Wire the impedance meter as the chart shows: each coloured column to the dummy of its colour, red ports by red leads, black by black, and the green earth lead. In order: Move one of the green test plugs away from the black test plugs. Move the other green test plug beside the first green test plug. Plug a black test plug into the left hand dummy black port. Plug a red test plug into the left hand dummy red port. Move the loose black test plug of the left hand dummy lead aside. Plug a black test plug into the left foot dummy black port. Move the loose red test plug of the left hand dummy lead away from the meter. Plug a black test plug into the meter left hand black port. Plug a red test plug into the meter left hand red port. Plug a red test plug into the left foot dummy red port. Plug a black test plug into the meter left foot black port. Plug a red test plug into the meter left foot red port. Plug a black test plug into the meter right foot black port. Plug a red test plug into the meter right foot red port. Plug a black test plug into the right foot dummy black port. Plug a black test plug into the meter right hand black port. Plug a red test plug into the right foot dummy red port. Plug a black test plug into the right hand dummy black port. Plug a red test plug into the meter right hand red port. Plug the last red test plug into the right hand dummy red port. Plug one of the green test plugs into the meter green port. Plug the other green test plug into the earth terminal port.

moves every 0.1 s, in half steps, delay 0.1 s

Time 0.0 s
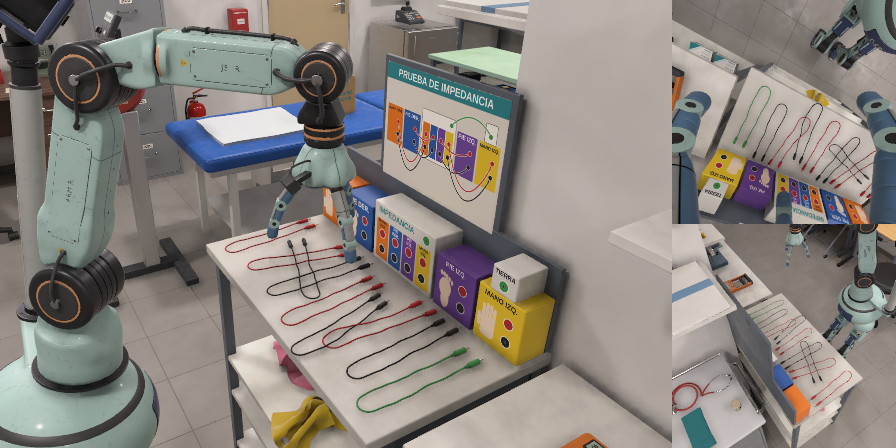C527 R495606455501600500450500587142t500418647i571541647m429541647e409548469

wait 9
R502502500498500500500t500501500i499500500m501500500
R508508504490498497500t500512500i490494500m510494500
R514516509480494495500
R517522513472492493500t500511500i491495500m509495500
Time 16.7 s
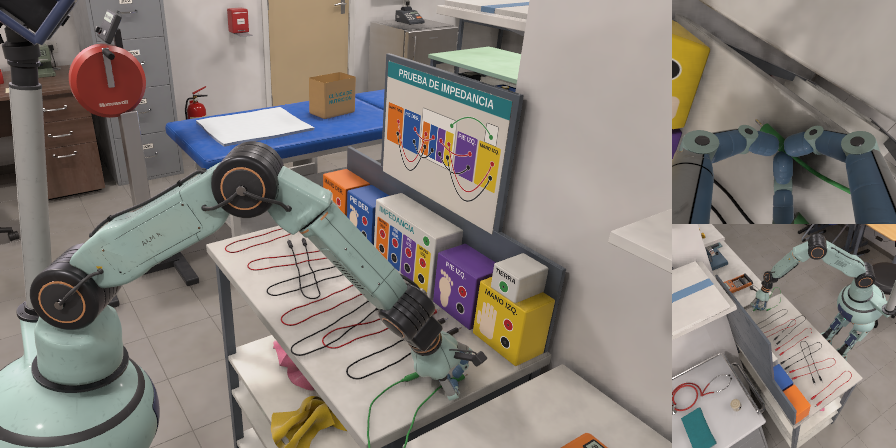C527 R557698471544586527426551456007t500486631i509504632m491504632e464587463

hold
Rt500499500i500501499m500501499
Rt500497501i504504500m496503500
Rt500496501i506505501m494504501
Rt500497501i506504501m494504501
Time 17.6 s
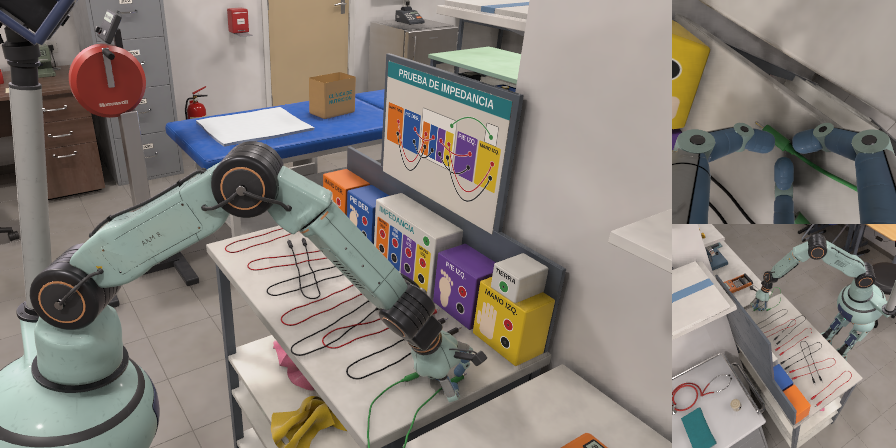C527 R557698471544586527426551456020t500482633i515509633m484509633e464587463

R496488498
R490478496
R481474489
R473474485
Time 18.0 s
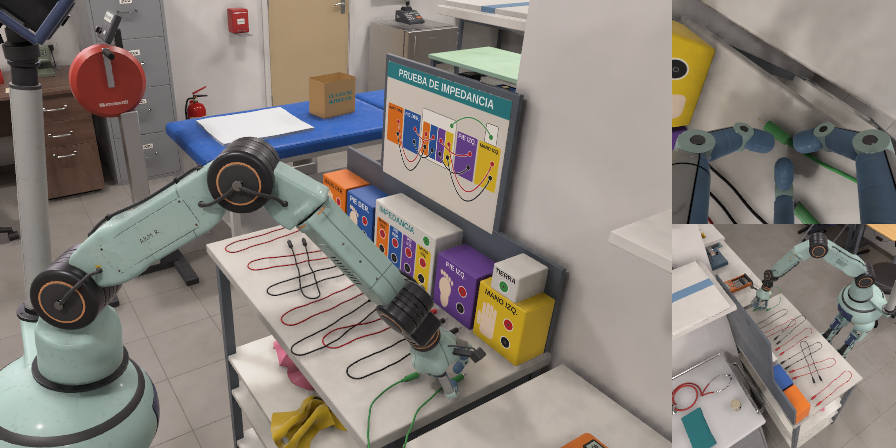C527 R555694470544586527427551456020t500482633i516509633m484509633e462583463

R467476480
R467480480
R479490489500500500500
hold
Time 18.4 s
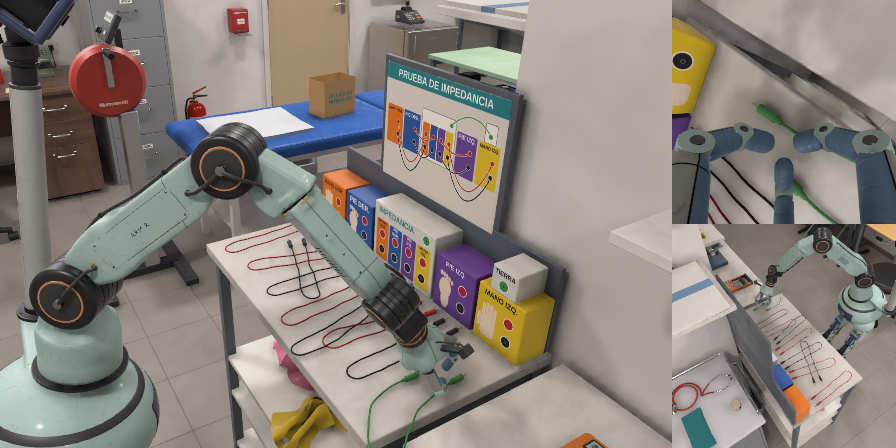C527 R549690466544586527427552456020t500482633i516509633m484509633e458578462

hold
hold
R508492530
R517482565500498500500
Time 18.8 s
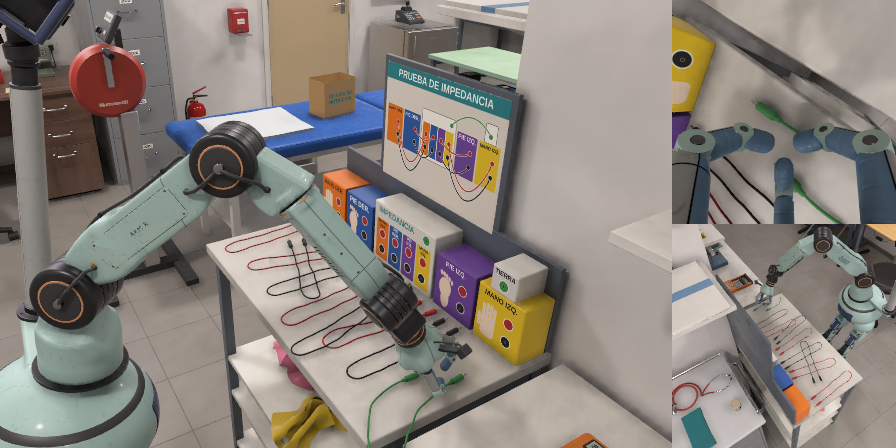C527 R550689469544586527427552456020t500482633i516509633m484509633e458578463

R522482587498496500500
R523490597500496498500
R525498599500496498500
R523506597
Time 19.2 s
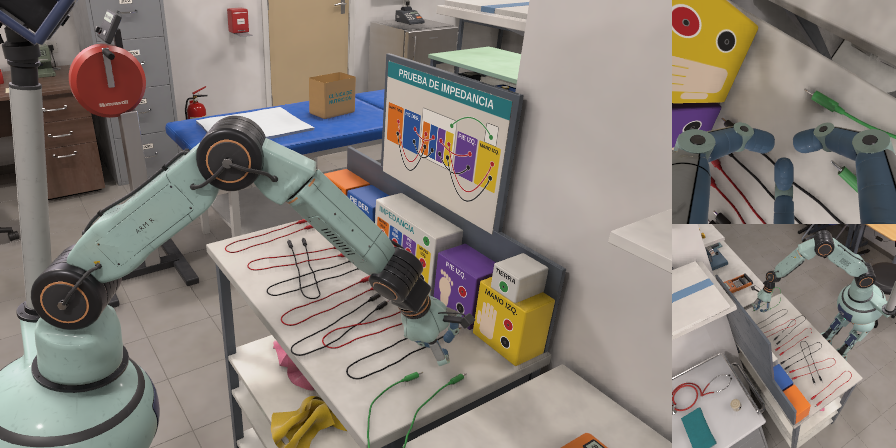C527 R554687489543586527428551453020t500482633i516509633m484509633e458579472

R520514589502498500500
R518516577
R510510545
R503502516
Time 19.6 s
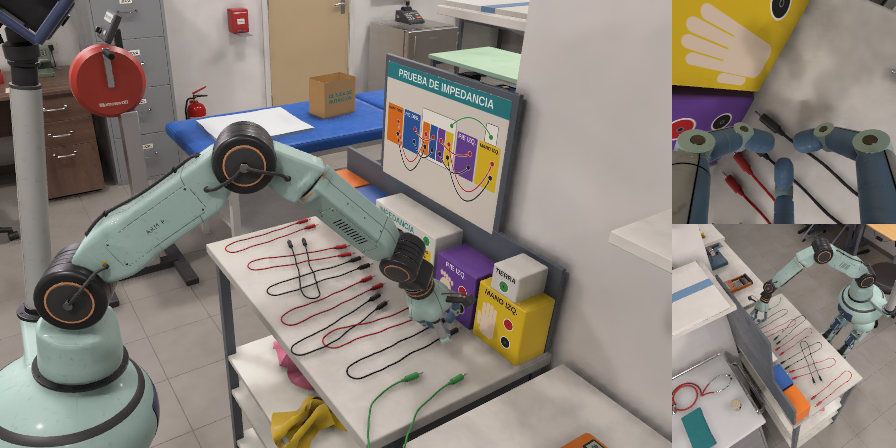C527 R558690505543586528428551453020t500482633i516509633m484509633e461584479

hold
hold
R508516508502498498500
R513530517502498496500
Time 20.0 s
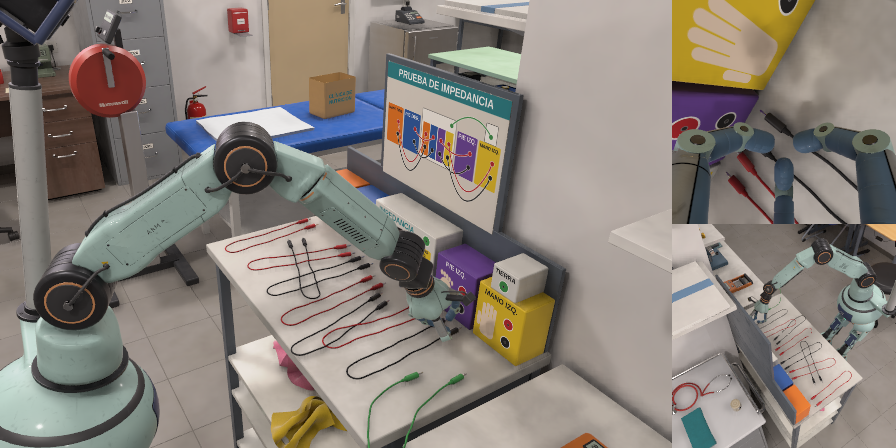C527 R558691505543585529429552453020t500482633i516509633m484509633e462585479

R513534517502498496500
R511532513
R508530508502500498500
R506524506
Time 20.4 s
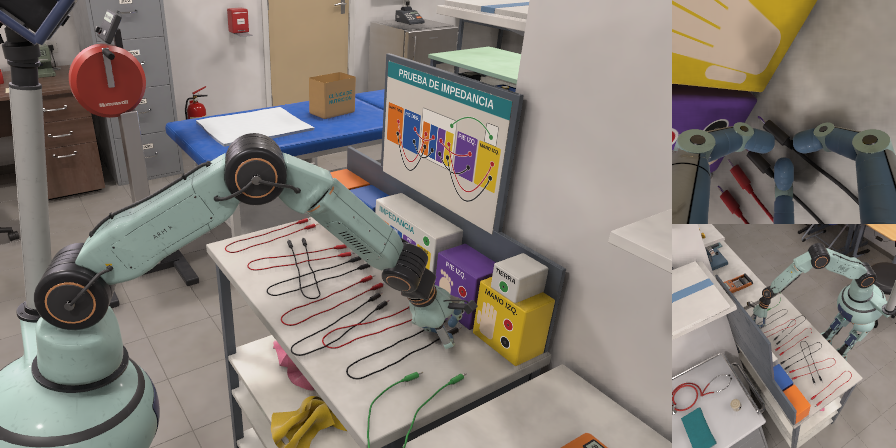C527 R560698508545584531430554453020t500482633i516509633m484509633e465590480

R502514502
R502510502m500501501
hold
Rm500503502
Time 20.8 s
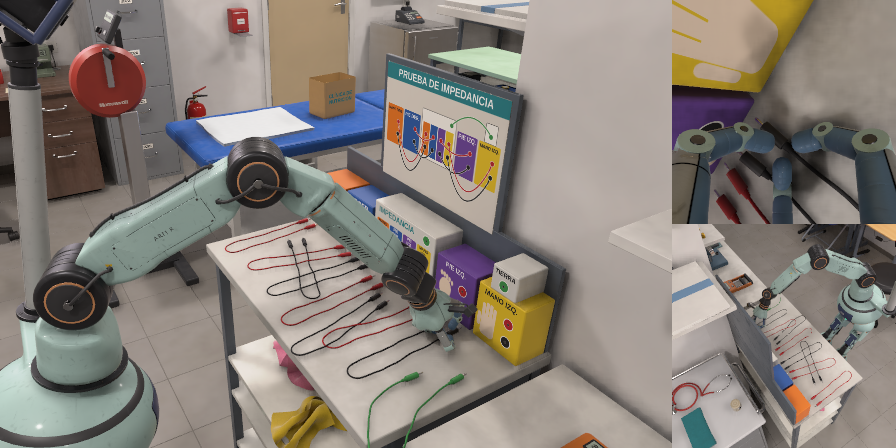C527 R560699508545584531430554453019t500482633i516508632m484507632e466591480

R502510502t500505500i496499500m504500501
hold
Rt500505500m504499501
Rt500499500i496499500m505499500
Rt500499500i496498500m505499500
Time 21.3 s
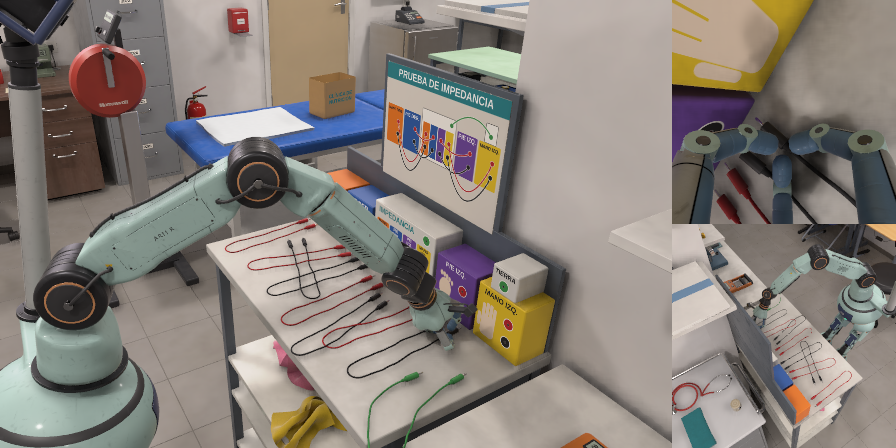C527 R561699509545584531431555453012t500486632i512506632m487506633e466591480

Ri496498500m505499500
Ri500501500m505499500
Rm505499500
Ri499501500m501501500
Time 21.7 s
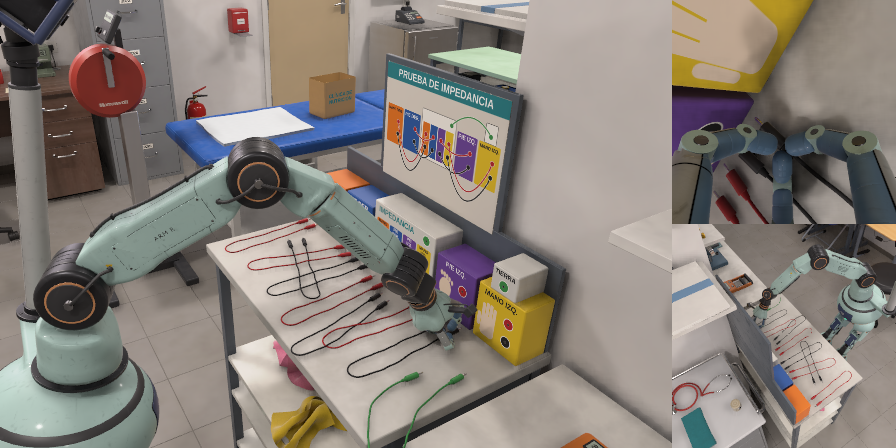C527 R561699509545584531431555453008t500484632i510504632m491503633e466591480

Rt500502499i496499498m503500497
Rt500503498i494498497m504499496
R502500502t500503499
R502492502t500503499i494498497m505499497
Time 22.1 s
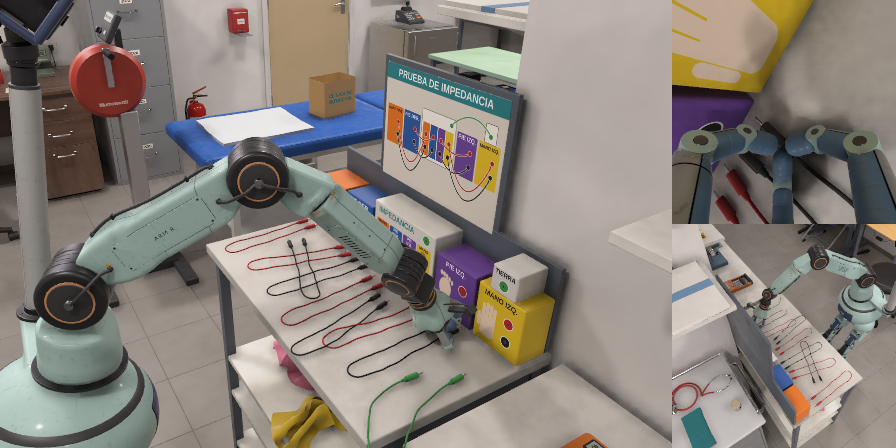C527 R561699509545584531431555453007t500485631i510504632m492503632e465591480

R502474502
R500460500i494498497m506498497
R498472500t500502500
R500490500
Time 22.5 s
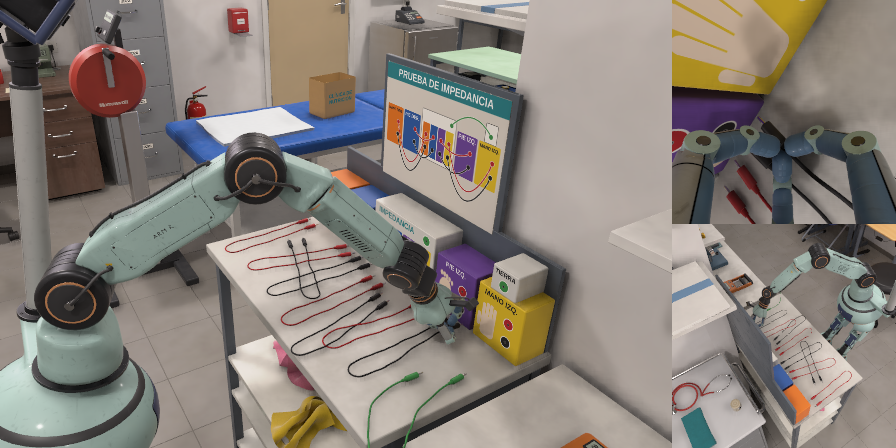C527 R561693509545584531431555453005t500487631i509504632m491503632e463588480

Rm507498496
Rt500502499i493497496
R500498494
R510486468502500498500
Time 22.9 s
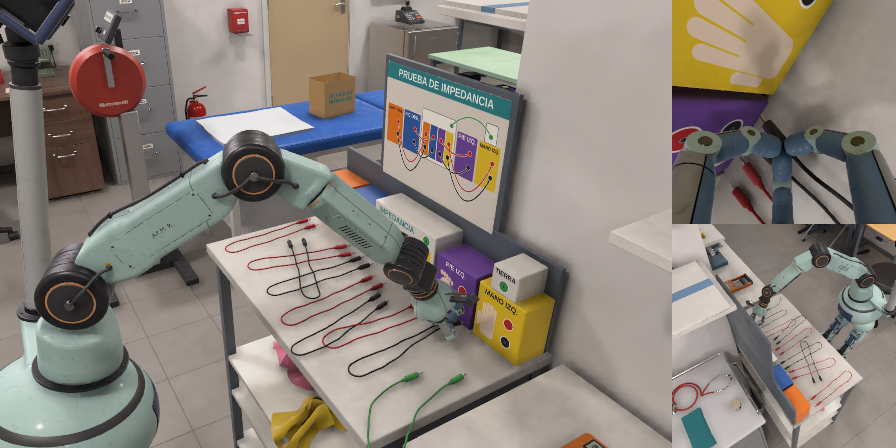C527 R561693509545584531431555453004t500488631i509504633m492503633e463588480

R521476437506500496500
R528476415510502495500t500501500
R531482409510502493500
R534490416510500491500
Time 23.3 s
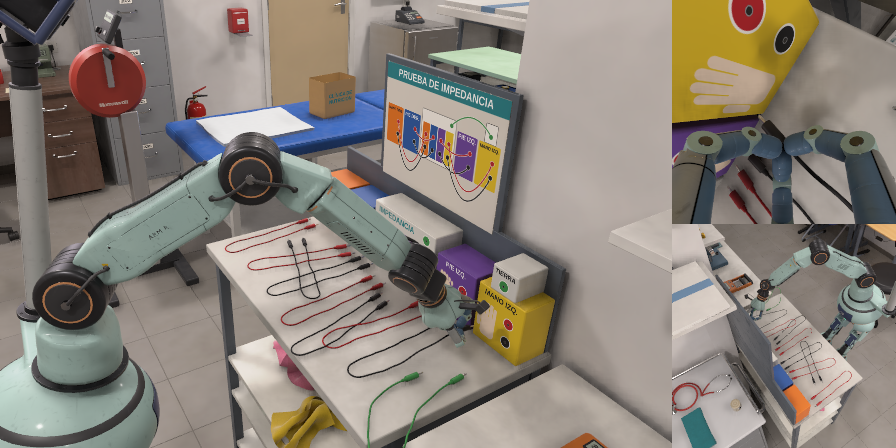C527 R566688495548581535432559457004t500489630i509504633m492503633e465587471

R538498430510500491500
R536508458506500494500
R531512484504500496500
R518508495m508498495
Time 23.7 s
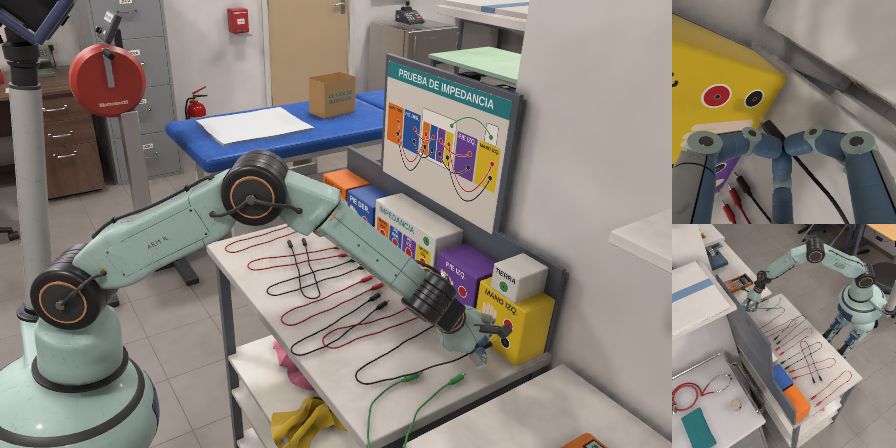C527 R574688483552576540435565460004t500489630i509504633m492503633e469594464

hold
Rt500501500
R500500502
hold
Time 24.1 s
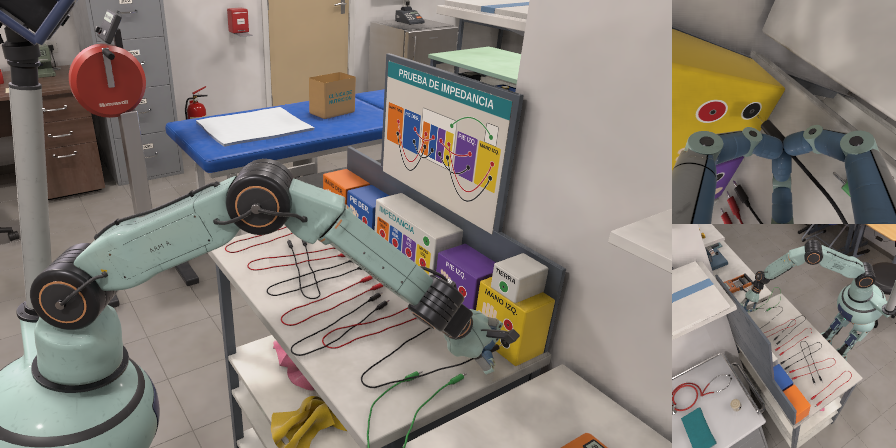C527 R575689483553575540436566461003t500490630i509503633m492502633e469595464

R504502506498502498500i492498496
R505504510498502496500
R507504514498502496500
R507504512498504496500t500501500m508498495
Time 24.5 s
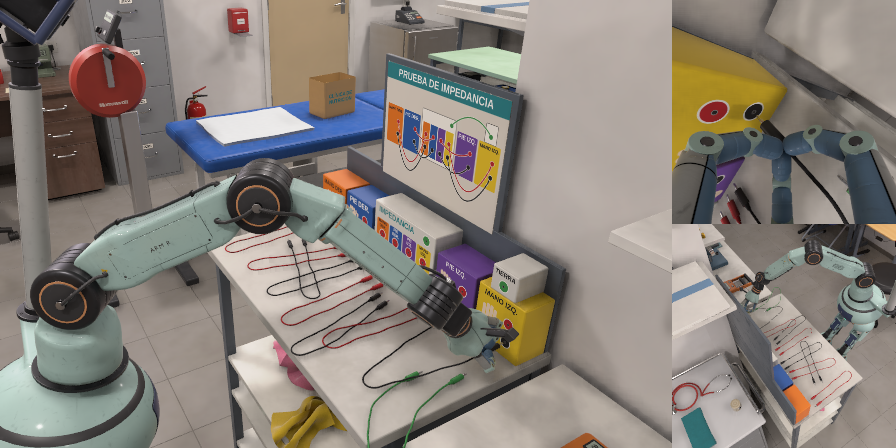C527 R576690484554574539437567461002t500490630i509503633m492502633e469595465

R507506512
R507506512
R508504508
R508500504
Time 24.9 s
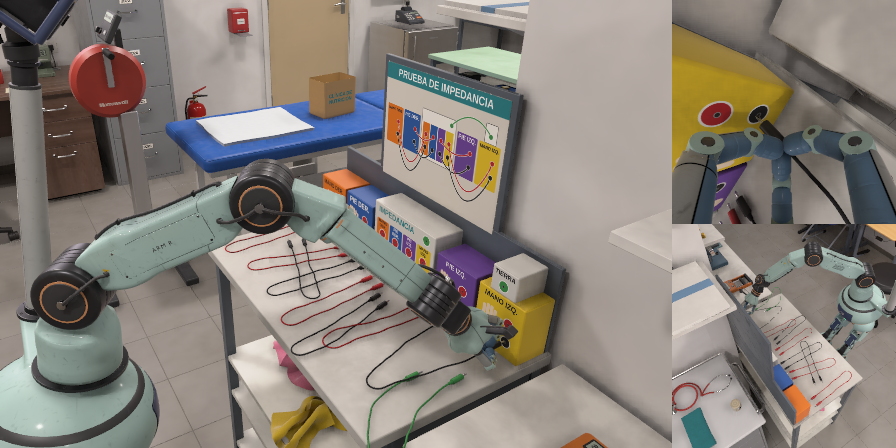C527 R578691487556574538437567461002t500491630i509503633m492503633e470596467

hold
R506500504
hold
hold
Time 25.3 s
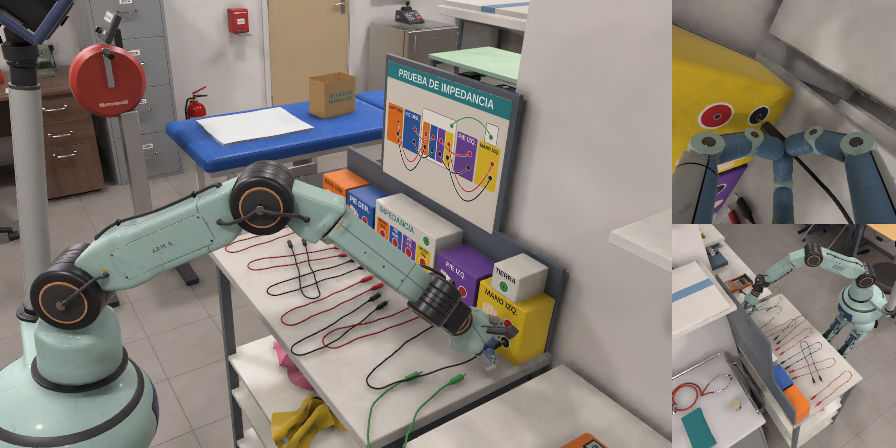C527 R578690487556574538437567461003t500491630i509505633m492504634e470596467

R498500500
R490500496
R484502491
R483500489
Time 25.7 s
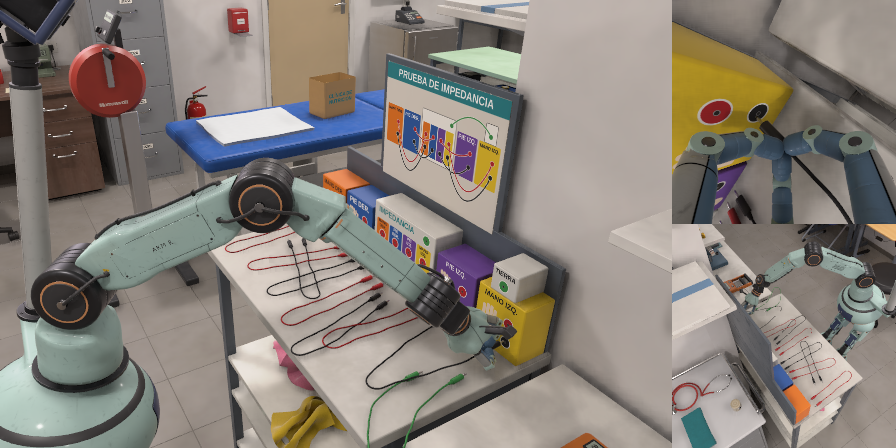C527 R576691486556574538437567461002t500491630i509503633m492502633e469594466

R488500493
hold
hold
hold
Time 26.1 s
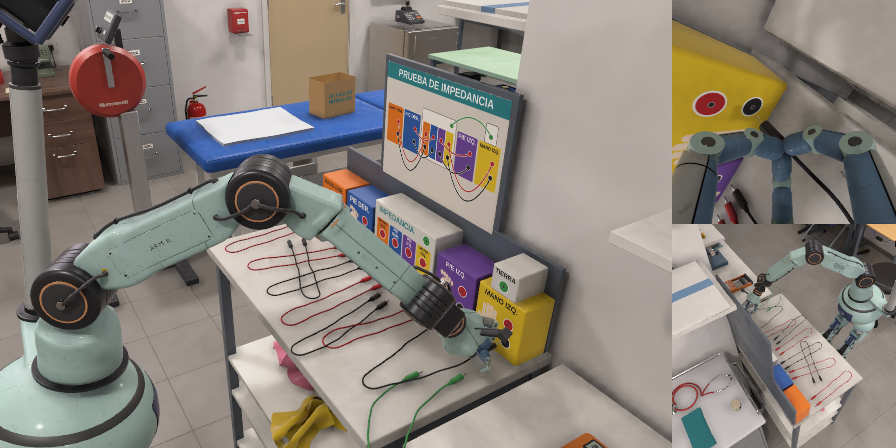C527 R575691485556574538437567461002t500491630i509503633m492502633e469593466

R504500500498502502500
R510498503494504502500
R512498503494504502500
R512496505494504502500
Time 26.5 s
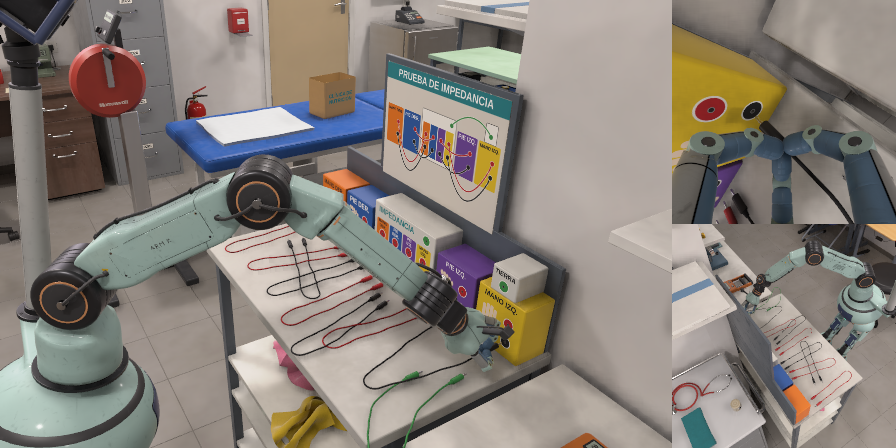C527 R576690485556576534435565461002t500491630i509503633m492502633e469594467

R510500506
R510504508
R508504506
R506500504
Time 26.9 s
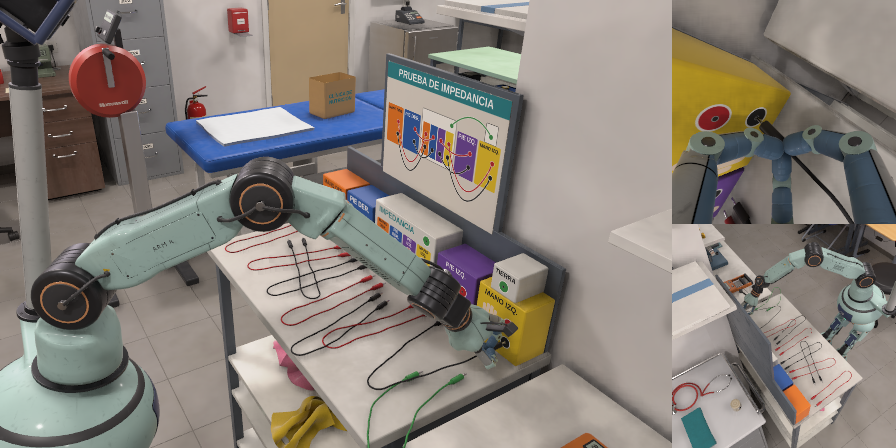C527 R578691486556577532435564460002t500491630i509503633m492502633e470596468

R504498502
hold
hold
R508500504
R514500507
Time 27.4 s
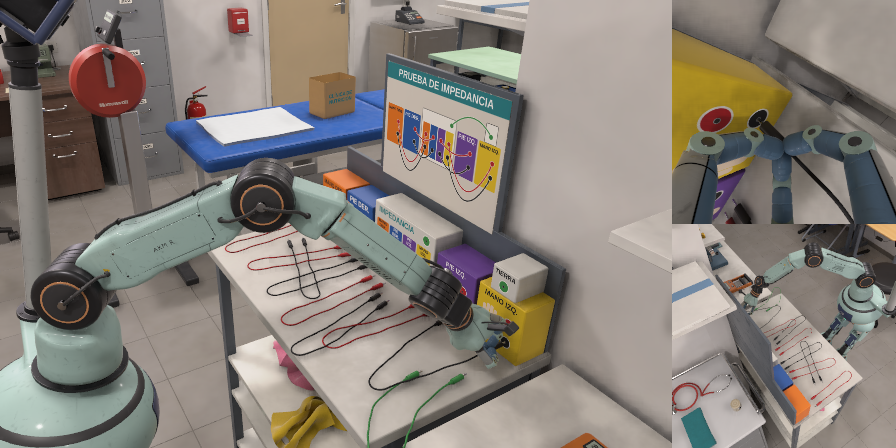C527 R578691487556577532435564460002t500491630i509503633m492503633e470596468

R517500511
R517500511
R519500511
R517502511i492496495
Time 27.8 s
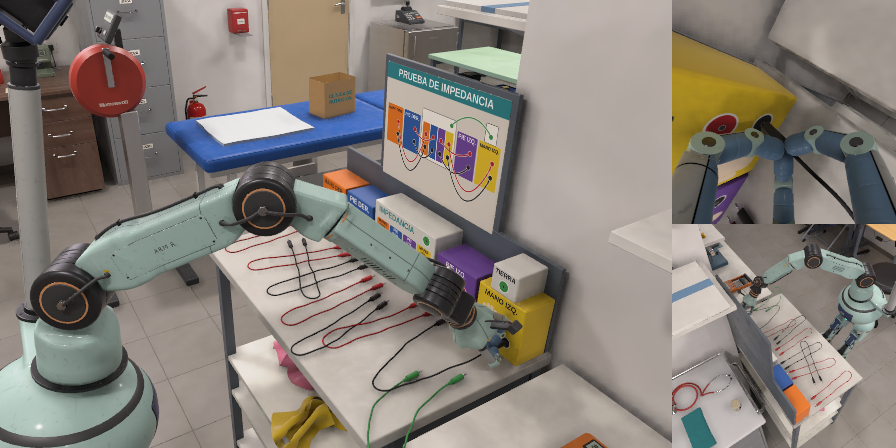C527 R581690488556577532435564460003t500491630i509504633m492504633e471599469

R510502506t500500501
R504504504
R500504500
R496504498
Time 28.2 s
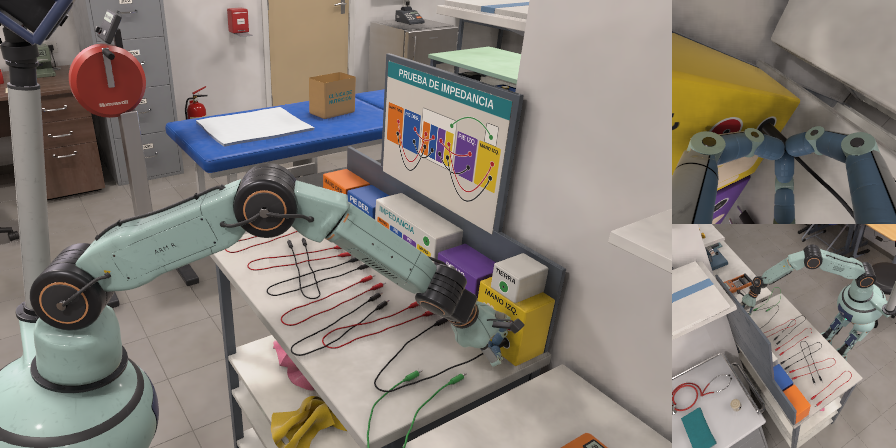C527 R581690488556577532435564460003t500492630i509505633m492505633e471598469

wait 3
Ri493498495m507498495
Rt500497501i498501497m502501497
Rt500494503i503504499m496504499
Rt500493503i505505500m494505500
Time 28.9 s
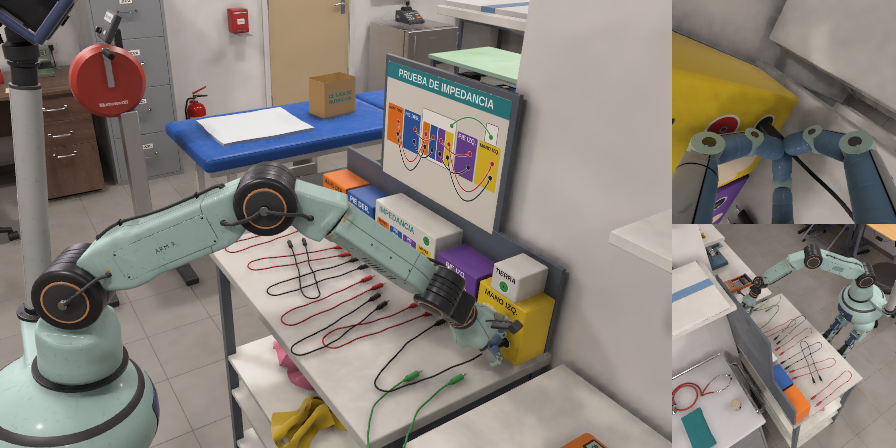C527 R581691488556576532435564460003t500491630i509503633m492503633e471598469

Rt500493503i505505500m494505500
Rt500493503
Rt500497501m499501500
Rt500500501
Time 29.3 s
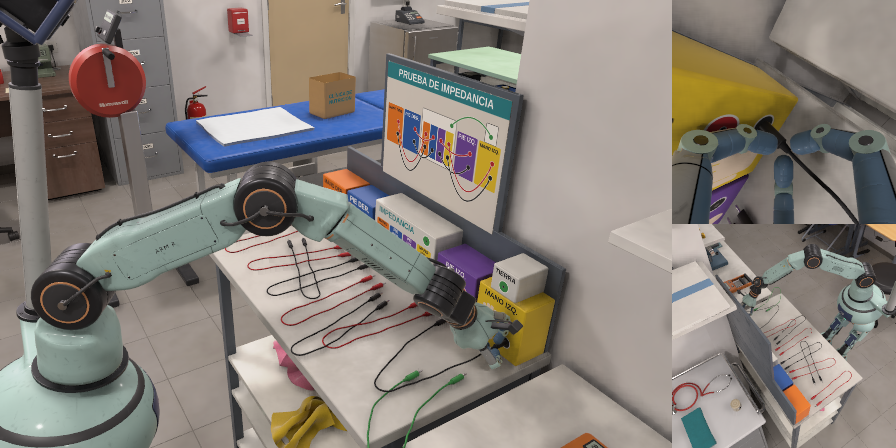C527 R581691488556577532435564460017t500483633i514508632m486508632e471598469

R492492496t500501499
R479480487
R467472480t500501499
R461472478
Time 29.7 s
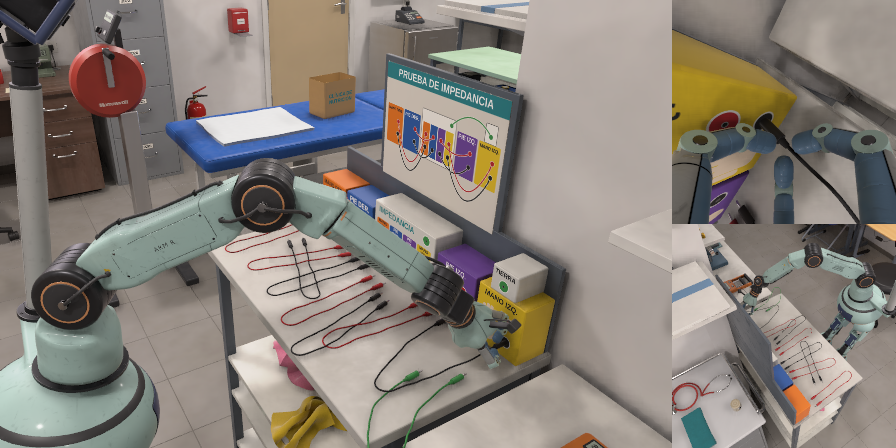C527 R578688486556576532435565460017t500483632i514508632m486508633e468592468

R471478483
R486490491
hold
hold
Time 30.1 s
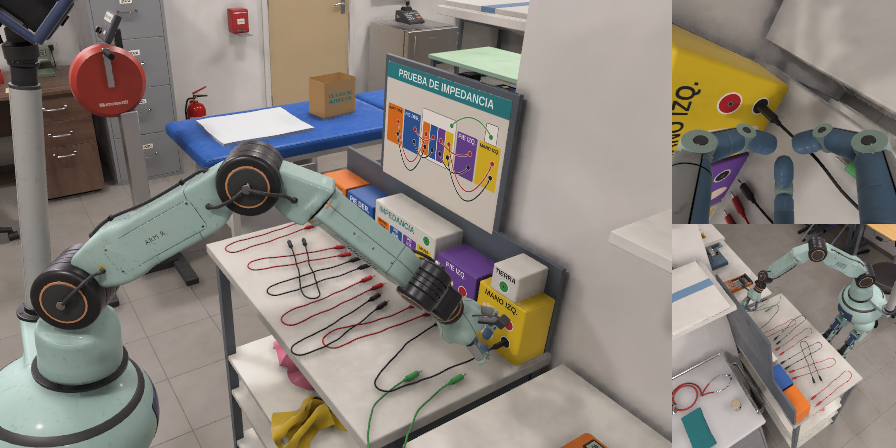C527 R573684483556576532435565460016t500484632i514508632m486508633e465588467

hold
R483494527498498502500t500504500i496498500m504498500
R465490558498496504500
R456490576t500504500i496498500m504498500
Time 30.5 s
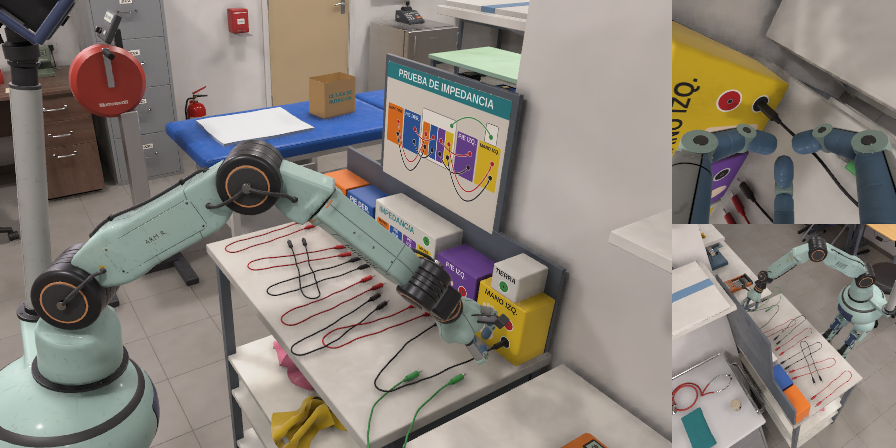C527 R570684487555577532435564459013t500486632i513508632m487507633e463585470

R450496582498496504500t500501500i498499499m502499499
R446504585498494506500t500503498i496497497m505497497
R446512587498494506500t500500499i499499499m502499499
R448520583498494506500t500502499i497498498m504498498
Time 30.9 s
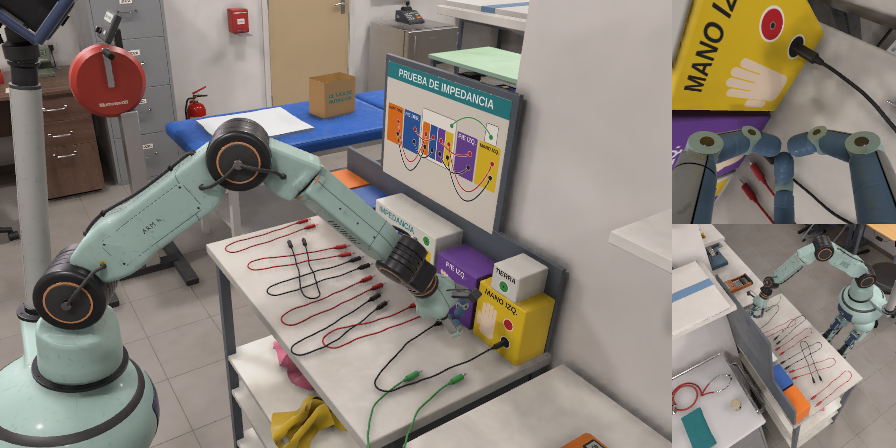C527 R559683505552579533434561456005t500489631i509505631m492505631e458579479

R450526582498492506500t500498502i502501502m498501502
R454530572498492506500t500501500i499500500m501499500
R463528558t500500501i501501502m497501502
R478518535500496504500m498501501
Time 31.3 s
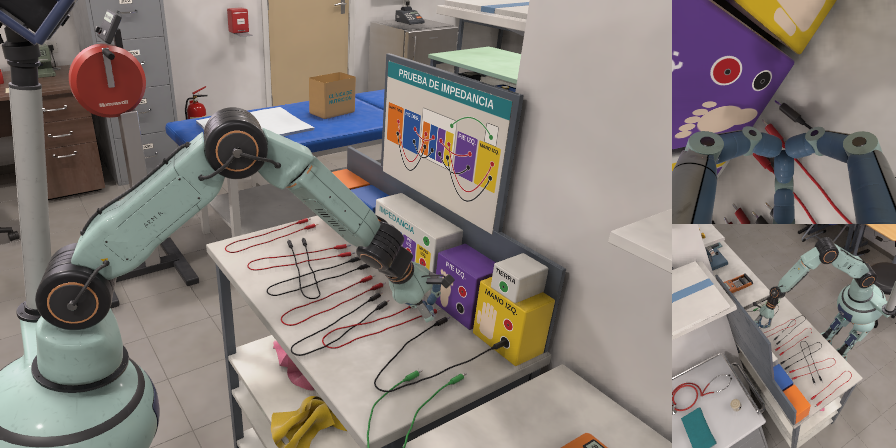C527 R548689521547582533434558452004t500489632i509505631m492504632e456579486

R491506512500498502500
hold
hold
R510508504500498502500t500494500i505503500m495503500
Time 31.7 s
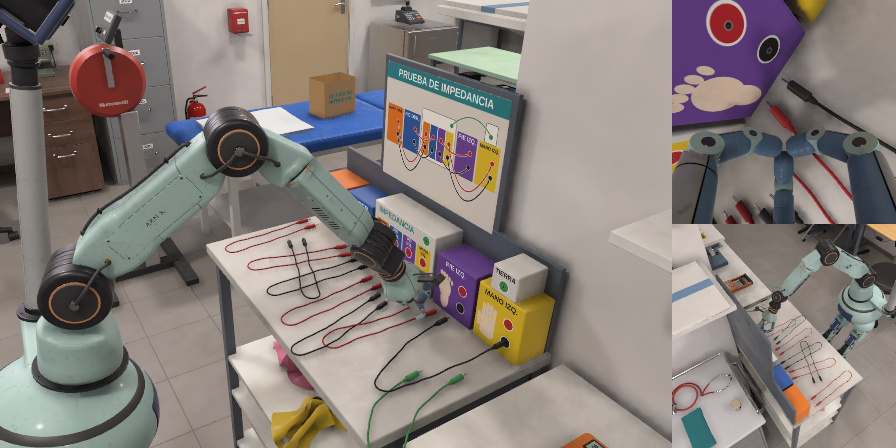C527 R546691524546582534434557451006t500489632i509506632m490505633e456580487

R518514507500496502500
R520520507
R516520505500498500500
R510520504
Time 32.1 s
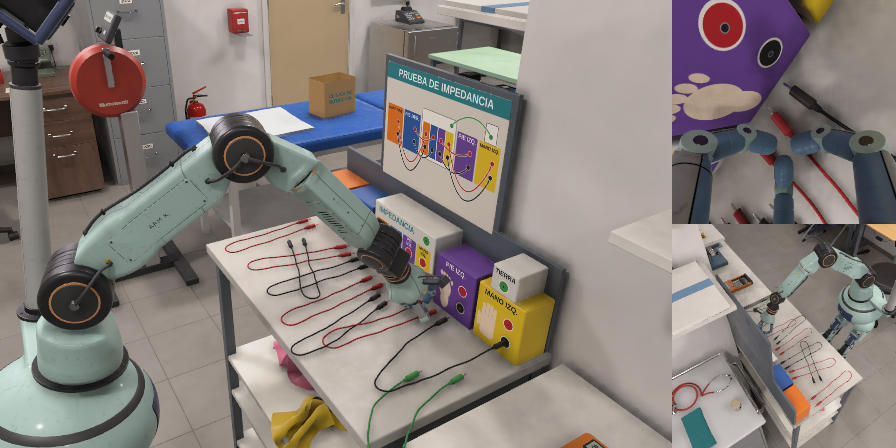C527 R550694526544583534434556450016t500484632i514508632m486508632e459584487

R508518504
R504518502
R502514502
R502508502
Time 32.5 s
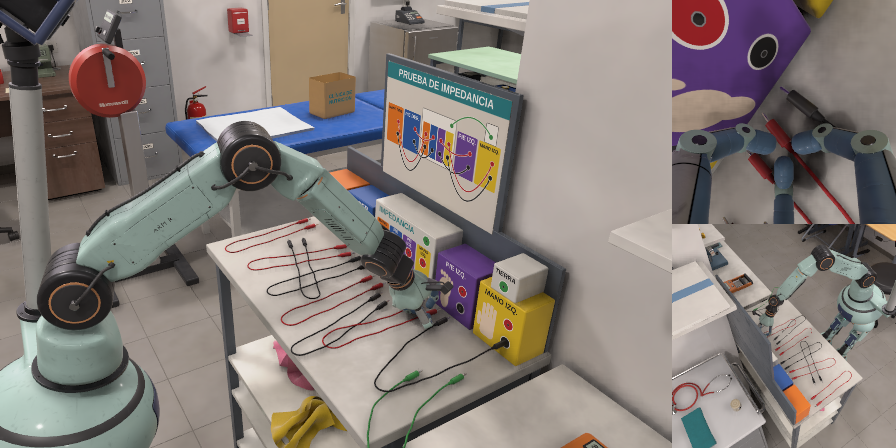C527 R551698526544583535434556449017t500483632i514509632m486508633e461587488

hold
R500504500
hold
hold
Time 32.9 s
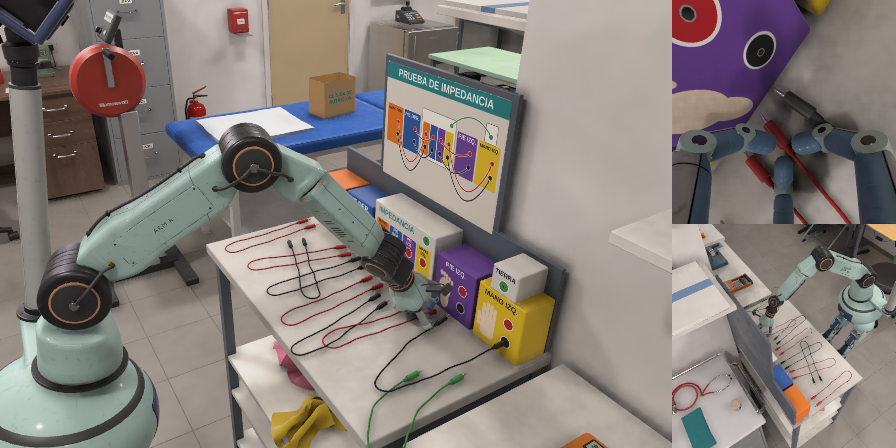C527 R551698526544583535435556449017t500483632i514508632m486507632e461587488

R500506500m499502501
R502508500i501500501
R502510500
Ri501501501
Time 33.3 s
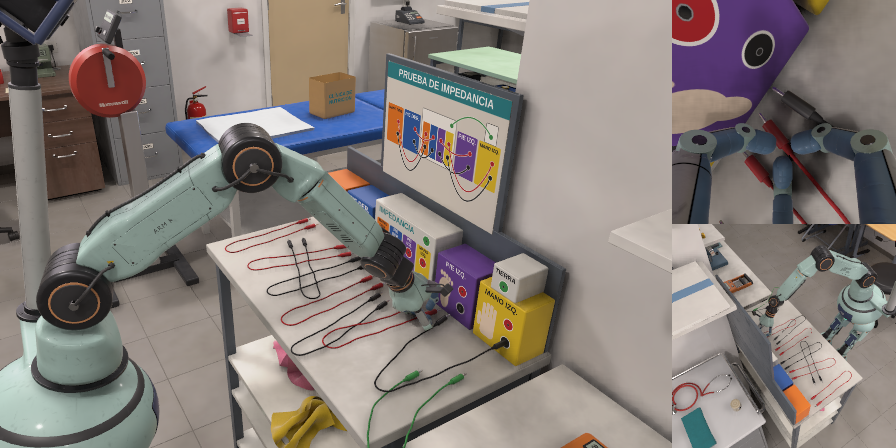C527 R551699526544583535435556450016t500483632i514507632m485507632e461587488

R502508502m500504502
Ri501502501
Rt500505500i496499501m504501501
Rm504500501
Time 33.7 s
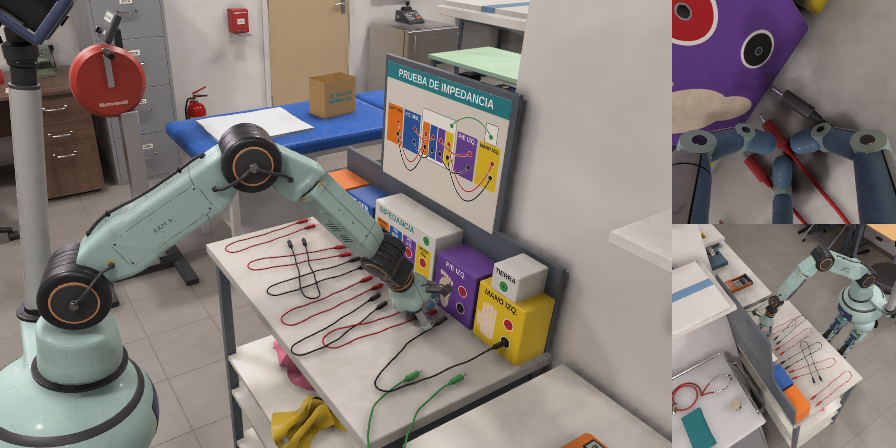C527 R551699526544583535434556450015t500484632i514507632m486506632e461587488

Rm505499500
Rt500499500i495498499m505499500
Ri495498500m505499500
Ri495498500m505499500
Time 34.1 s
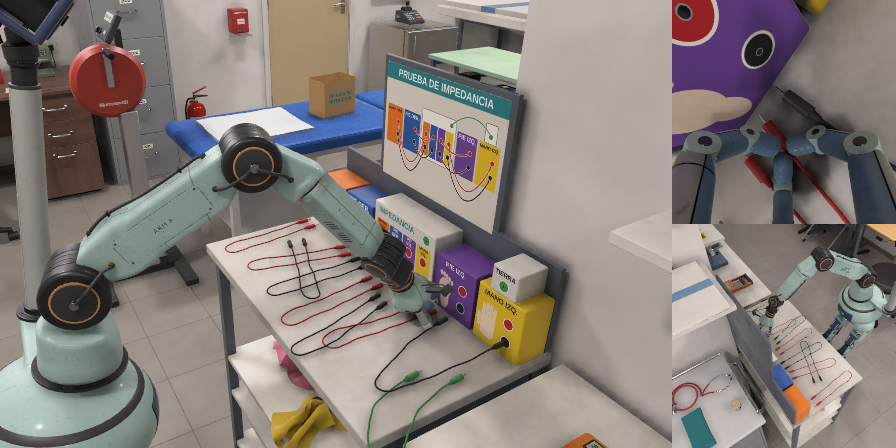C527 R551699526544583535435556450007t500486632i510505633m490504633e461587488

Rt500500501i498500499m502501499
Rt500503499i496499496m504500497
Rt500504498
R498500500m504499497
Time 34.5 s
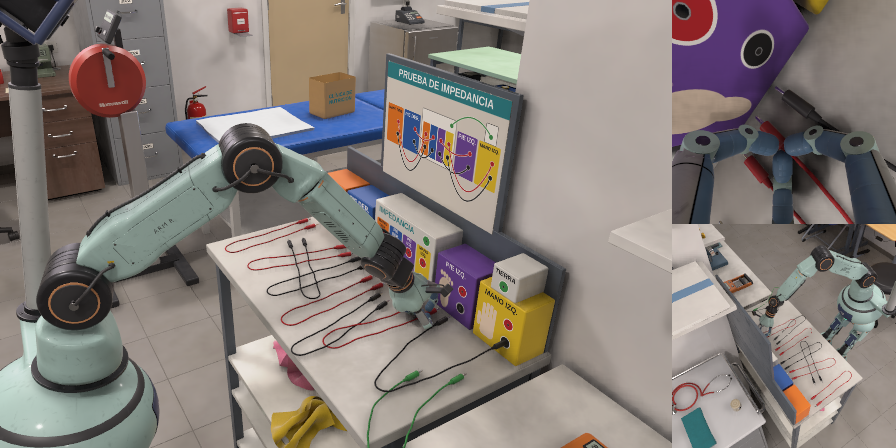C527 R551699526544583535435556450006t500486632i509504633m491504633e461588488

R496490498
R498474498i495498496m505498496
R498462498t500502499i494498496m506498496
R498472500t500502500
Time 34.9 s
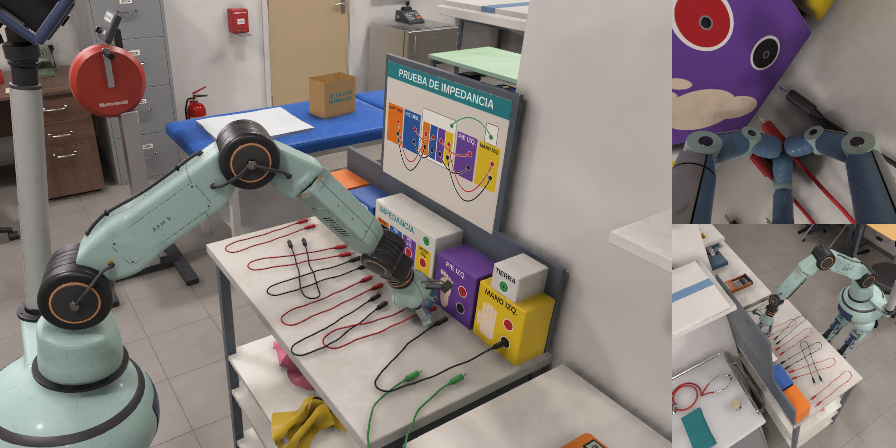C527 R550694526544583535435556450005t500489630i509504632m491504632e459584487

R498490500
hold
Ri494497496
R502496494
